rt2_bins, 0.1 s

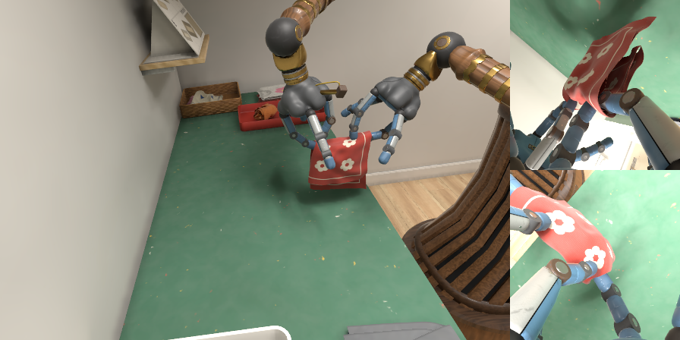R 692 133 218, -25 0 -97, 97 3 -25, 0, tips 0 -9 178, 141 0 160, 1 10 177, -140 0 160. L 581 130 216, 71 1 -71, -71 -2 -71, 0, tips 0 9 178, 139 0 161, 0 -10 177, -140 0 160. Base. Camera 867 926 644, 0 -85 -52, -99 7 -10

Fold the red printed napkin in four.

0 128 128 128 128 128 128 255 128 128 128 128 128 128 128 128 128 128 128 128 128 128 128 128 128 128 255 128 128 128 128 128 128 128 128 128 128 128 128 128 128 128
